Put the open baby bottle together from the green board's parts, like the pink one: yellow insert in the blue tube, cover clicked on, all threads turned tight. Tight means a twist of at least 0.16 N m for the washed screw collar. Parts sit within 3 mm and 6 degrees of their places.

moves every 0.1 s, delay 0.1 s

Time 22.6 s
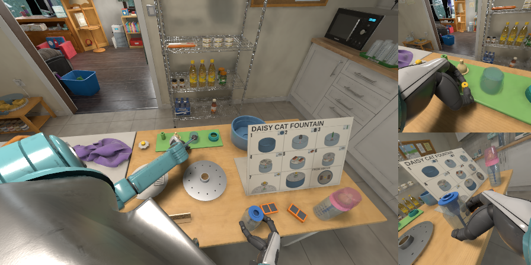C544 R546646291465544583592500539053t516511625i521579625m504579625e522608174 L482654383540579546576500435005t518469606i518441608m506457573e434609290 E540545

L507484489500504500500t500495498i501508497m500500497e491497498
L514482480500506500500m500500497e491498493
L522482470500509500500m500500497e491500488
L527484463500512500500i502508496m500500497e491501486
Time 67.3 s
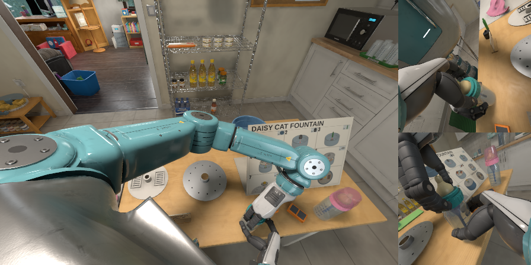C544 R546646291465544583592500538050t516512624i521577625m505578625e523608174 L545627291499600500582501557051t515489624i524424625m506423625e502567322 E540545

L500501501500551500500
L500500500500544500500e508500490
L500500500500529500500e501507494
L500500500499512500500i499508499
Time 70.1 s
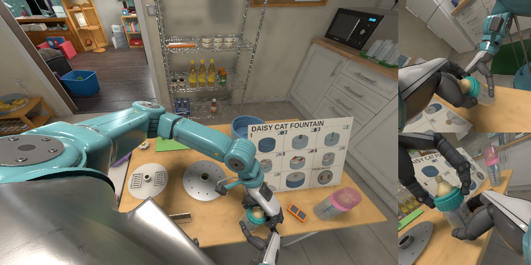C544 R546646291465544583592501539050t516512624i521577625m505578625e523608174 L546627291500600500419500558055t515489624i524418626m506419625e462574337 E540545

Li500505500m501500500
Lt501494499i499502499m500503499
Lt501486499i499504499m500505499
Lt502481498i499506499m500508498
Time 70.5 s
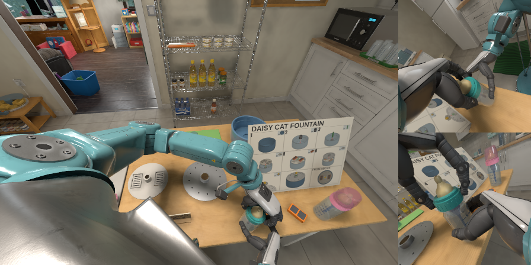C544 R546646291465544583592501539050t516512624i521577625m505578625e523608174 L545627291500600499415500552054t514490624i524422626m507421626e459584331 E540545

Lt502483498
L500500500500502500500t502483498i499509499m500509498
L500500500500511500500
L499500500500523500500
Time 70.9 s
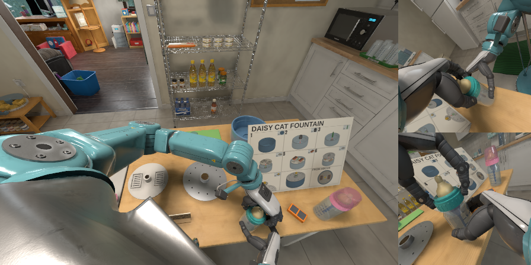C544 R546646291465544583592500539050t516512624i521577625m505578625e523608174 L545627291500600500416500553051t515487624i524421625m506421625e460584331 E540545

L499501500500537501500
L500501500500548501500
Rt504538490i498478495 L500501500500554500500
L499500500499555500500
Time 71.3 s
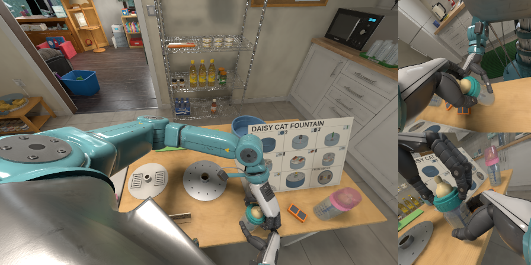C544 R546646291465544583592500539050t516512624i521577625m505578625e523608174 L545627291499600500452500588051t515487624i524421625m506422625e469580333 E540545

L499500500500555500500
L499500500500555500500
L500500500500555500500
L500500500500554500500e543480482
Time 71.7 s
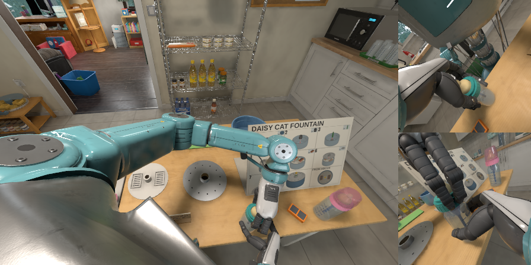C544 R546646291465544583592500539050t516512624i520577625m505578625e523608174 L545627291500600499531501595051t515488624i524421625m506422625e488575329 E540545

L500500500500554499500e541470484
L499500501501553499500t500483498e536468485
L499500501501543500500
L500500501500531500500t496483498
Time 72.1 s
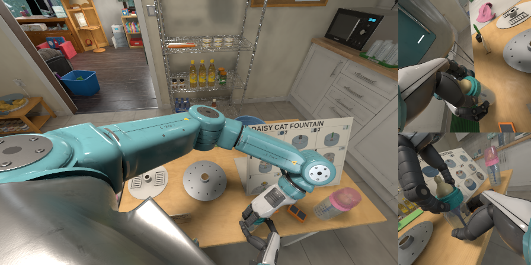C544 R546646291466544583592500538050t516512624i520577625m504578625e522608174 L545627291500600499590500545051t518488624i524422625m506423625e505564321 E540545

L500500500500518500500t494482498m501506499
hold
Lt492482498i500507500
hold
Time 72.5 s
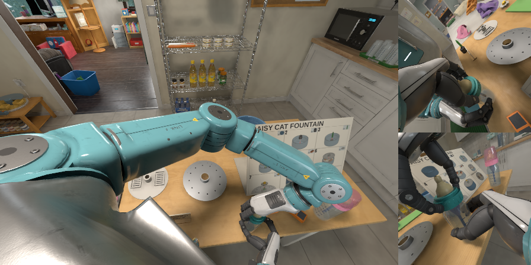C544 R546646291466544583593500538050t517512624i520577625m504577625e522608174 L545627291499600500599501517050t520488625i523422625m505423625e509562318 E540545

Rt501538490i500478495m501488498 Lt493487498i500505499m501505499
L499500500500499500500t498496500i500502500m500502500
L499500500500498500500t500501500i500499500m500499500
Lt500501500i500498500
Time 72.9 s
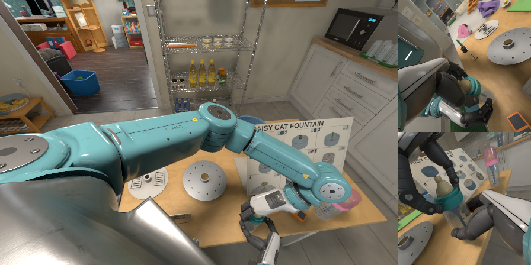C544 R546646291466544583593500538050t517512624i520577625m505577625e521608175 L545627291499600500598501519052t520489625i524422625m505423625e509562319 E540545

Lt500501500i500497500m500498500
Lt500502500i500497500m500498500
Lt499505500i500494500m500493500
Lt497506500i500493500m501492500
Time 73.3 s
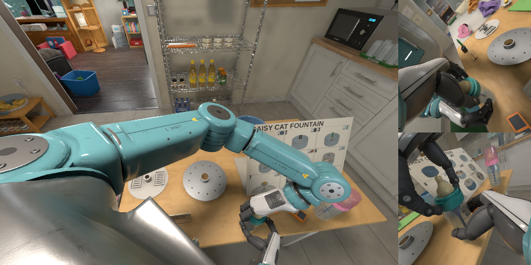C544 R546646291465544583592500538050t516512624i521577625m505578625e523608174 L545627291499600500598501519057t520492625i524419625m505420625e509562319 E540545

Lt496504500m501493500
Lt497500500
R500499500e498502499 Le499505502
Re499506498 L500499500e499507504
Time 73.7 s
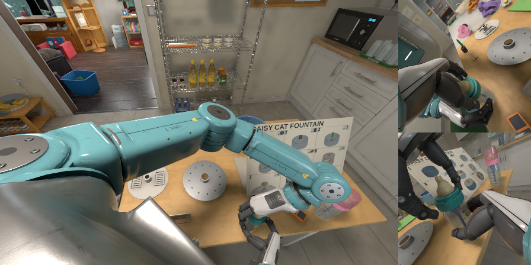C544 R546646291465544583592500539050t516512624i521577625m505578625e523608174 L545627291499600500598501519068t516496625i524413625m506413625e509562319 E540545

Re500510497 Lt499499500e500508506
Rt501538490m500487497e500513497 Le501509507
Re500515497 Le501511508
Re501515497 L501500501e502511508
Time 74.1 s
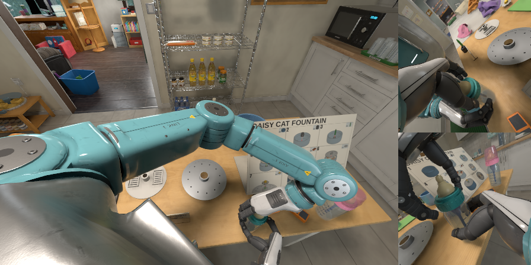C544 R545640290465544583592501539050t516512624i521577625m505578625e521606172 L543622290499600500598501519067t515495625i524413625m506412625e508560320 E540545

R500500500e501514497 Le502510507
R500501500e501511498 L500500500e501508506
Re500508499 Le501506504
hold
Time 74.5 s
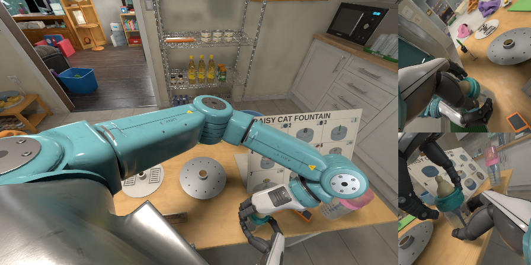C544 R543633288465544583592501539050t515512624i520577625m504578625e520606169 L542615288500600500598501519067t515495625i524413625m506412625e507558321 E540545

hold
hold
hold
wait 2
R500502500 L500498500
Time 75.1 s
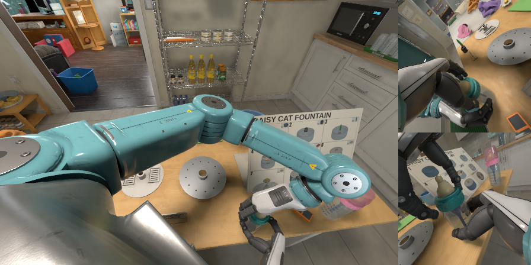C544 R543633288465544583592501539050t515512624i520577625m504578625e520606169 L542614288499600500598501519067t515495625i524413625m506412625e507558321 E540545

Re501495501 L500494500e499493499
Re501490502 L500489500e498487497
Re500486502 L500486500e498483496
Re500486503 L500484500e498482496
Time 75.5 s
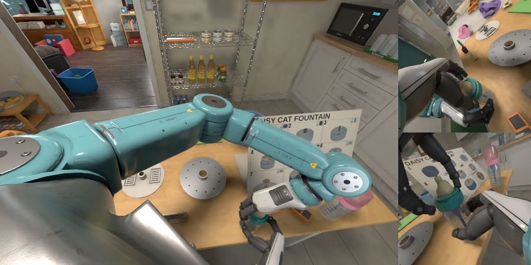C544 R544636289465544583592500539050t515512624i521577625m504578625e521606170 L543614289499600500598501519067t515495625i524413625m506412625e507557321 E540545

Re500485504 L501483500e498481496
R500501500e499485504 L500483500e498481496
Re499487504 L500485500e498483497
R500500500e500490503 L500489500e499487498
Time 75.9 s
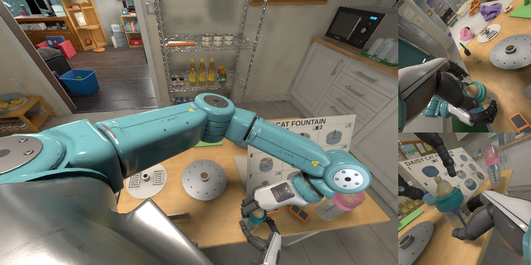C544 R545643291465544583592500539050t515512624i521577625m504578625e522608173 L544614291499600500598501519067t515495625i524413625m506412625e508557321 E540545

Re500493502 L500493500e499492498
hold
hold
hold
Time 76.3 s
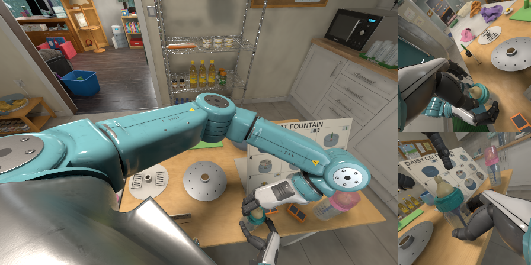C544 R546647291465544583592500539050t515512624i521577625m504578625e523608175 L545615292499600500598501519067t515495625i524413625m506412625e508557321 E540545

hold
L497494506498492498500t500501500i500498500m500498500e491490512
L493489511495483496500e480481524
L488488516491475495500e467483532
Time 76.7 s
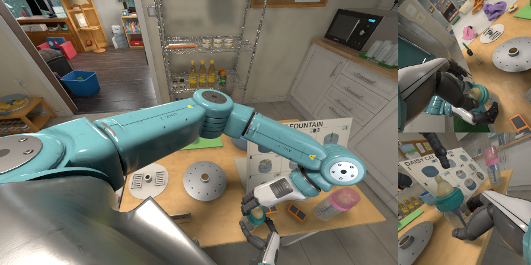C544 R546647292465544583592501539050t515512624i521577625m504578625e523608175 L544613293501600498596499527068t515495625i524412626m506412625e507555323 E540545

L486490518489471495500
L486492518488468496500
L485496517487468497500
L486500517487468498500
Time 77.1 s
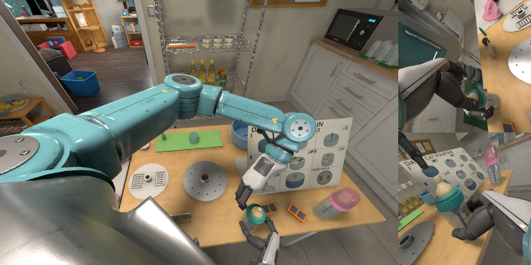C544 R546647291465544583592501539050t515512624i521577625m504578625e523608175 L539609300512598485576501565069t515495625i524411625m506411625e490552336 E540545

L487503517487468499500
L487505518487468500500
L487506518487468500500
L487508519487468501500
